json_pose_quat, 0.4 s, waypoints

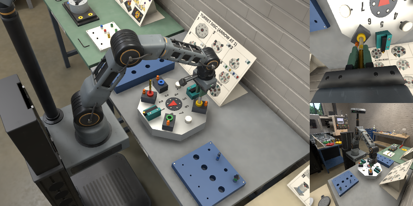R 532 -125 199, 0 0 -100, 0 100 0, 13. Base. Camera -91 -718 1153, 34 52 -78, 85 -52 2
{"arm": {"position": [0.532, -0.125, 0.199], "rotation": [0.000, -0.002, -1.000, 0.001], "gripper": 0.013}, "base": [0.000, 0.000, 0.000]}

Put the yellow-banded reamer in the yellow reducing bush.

{"arm": {"position": [0.532, -0.126, 0.189], "rotation": [-0.001, -0.002, -1.000, 0.002], "gripper": 0.000}}
